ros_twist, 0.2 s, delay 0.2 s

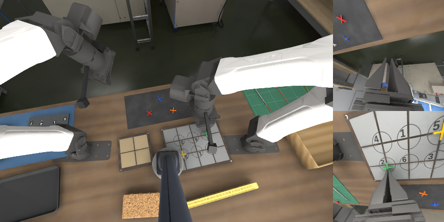R 111 -141 28, 3 -15 -99, -17 97 -15, 2. L 271 203 113, 36 -15 -92, 35 94 -1, 13. Camera -78 7 571, 45 -2 -89, -4 -100 0

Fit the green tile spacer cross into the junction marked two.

right_twist: {linear: {x: -0.023, y: -0.006, z: -0.007}, angular: {x: 0.01, y: 0.12, z: 0.00}}
right_gripper: {position: 0.000}
left_twist: {linear: {x: 0.000, y: 0.000, z: 0.000}, angular: {x: 0.00, y: 0.00, z: 0.00}}
left_gripper: {position: 0.013}
